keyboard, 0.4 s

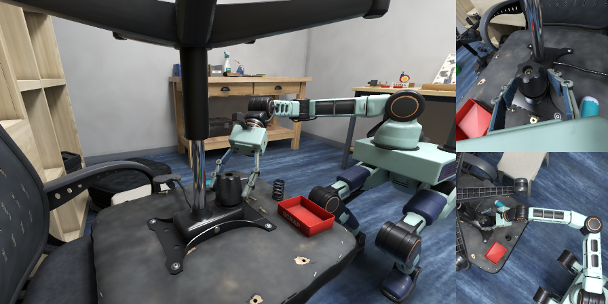R 6 268 493, -35 62 -70, -90 -3 43, 77. Base. Camera 886, 0 33 94, 100 0 0

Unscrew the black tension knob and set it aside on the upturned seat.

> d4 s3 k1 e27
